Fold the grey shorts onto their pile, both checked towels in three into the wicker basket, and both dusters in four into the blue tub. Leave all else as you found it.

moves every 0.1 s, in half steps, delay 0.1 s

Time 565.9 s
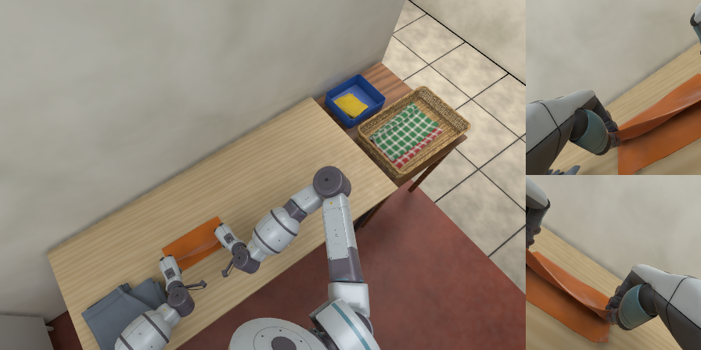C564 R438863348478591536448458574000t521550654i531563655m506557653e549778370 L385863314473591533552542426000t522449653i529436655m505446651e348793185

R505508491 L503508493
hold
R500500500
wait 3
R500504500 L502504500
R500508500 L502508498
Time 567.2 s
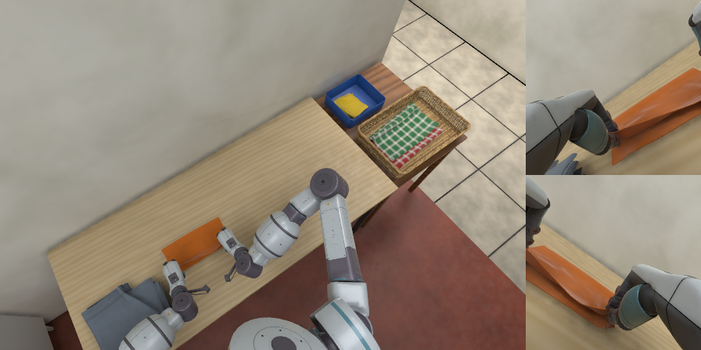C564 R439867345478590538448456573000t521550654i531563655m506557653e548781370 L386867311472590534551543426000t522449653i529436655m505446651e348795184

L500502500
hold
hold
hold
R502500498t504533485i497478490m500494497 L502498498t503469485i499524489m502502498
R503498495t502514493i498494496m500507500 L503498495t501488494i500505497m501491501
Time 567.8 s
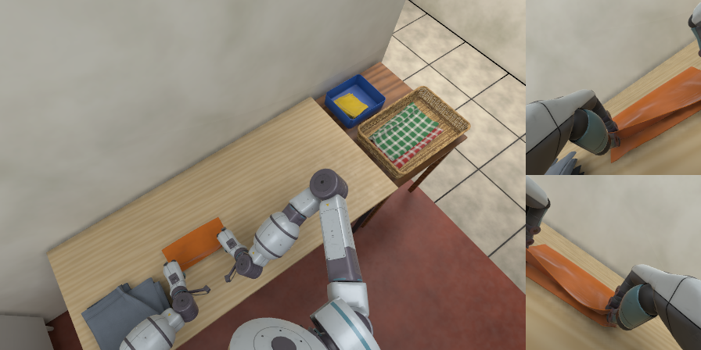C564 R439868345478590538448456573000t521550654i531563655m506557653e547782370 L387868311472590534551543426000t522449653i529436655m505446651e348796184

R505498495t501491499i499513500m500514501 L503498493t500510499i500489499m499476503
R505498495t500483500i499519500m500520502 L505498493t499518500i500482499m500481502
R503498495t501480501i499520499m500520501 L505498495t500520501i500481499m500481502
R503498493t500488501i500511500m500513501 L503500495t500512501i500489500
R503500493t500495500i500503500m500506501 L503500495t500503501i500497501
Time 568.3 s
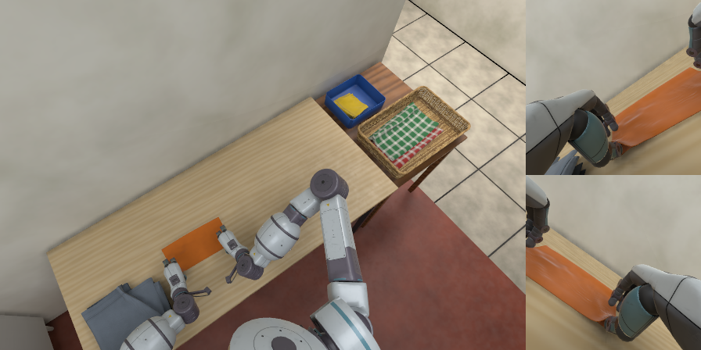C564 R440868344478590538448456573027t521535653i530583654m506581654e548782370 L388868309472590534551544426028t521466653i530417654m506420654e348796183

R505500495 L503500495m500499500
R503500495 L505500495i500501500
R503500495i500499500 L505498493
R503500495t500498501 Lt500501500e498492498
R503498495e498496500 L503500495
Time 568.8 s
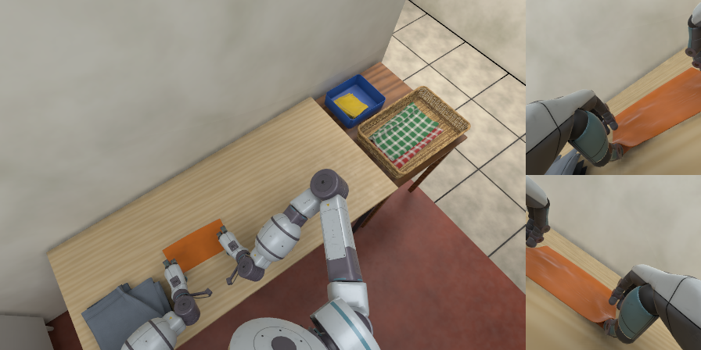C564 R441867342478590538448456573030t522533653i530583655m506584655e548783370 L389867308472590534552543426030t521467654i530417655m506417654e348796182

Re498496500
R502500498
hold
L500500500
L502498498
R505496493t499500500 L505494493
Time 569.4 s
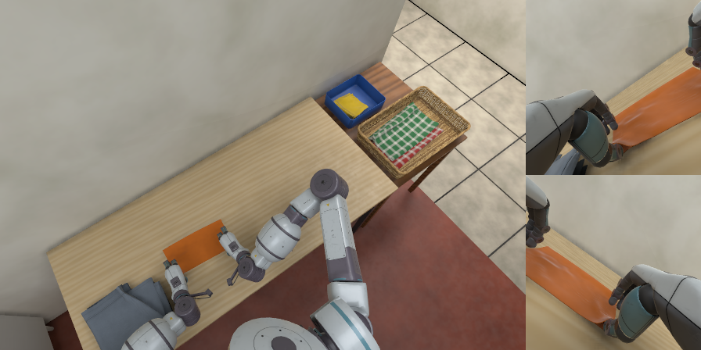C564 R442867342478590538448456573031t522532653i530583655m506584655e548782370 L389867307472590534551543426031t521467654i530417655m506417654e348795183

R510488486 L508488487
R510478486498500498500t500501500e502482500 L510478486498500498500
R509470491495500497500e508472501 L506470489495500497500
R507462495493500495500e514468500 L503462491493500495500
R506460499491500493500e516466498 L501460494491500495500
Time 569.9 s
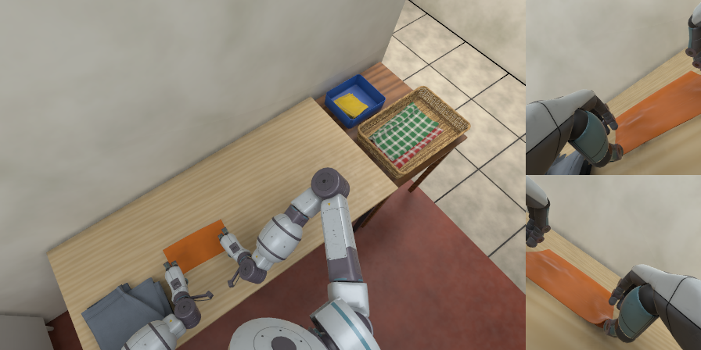C564 R443863339479591536447458574031t521533653i530583655m506584655e549779370 L391863305473591532552542425031t521467654i530417655m506417654e348793180

R502460502491500493500e518462499 L499460496491500493500
R500462502489500492500 L496462501491500491500
R499464506489500492500 L492464501489500492500
R499466508489500492500 L492466501489500492500
R500466512491500491500 L491466505489500492500
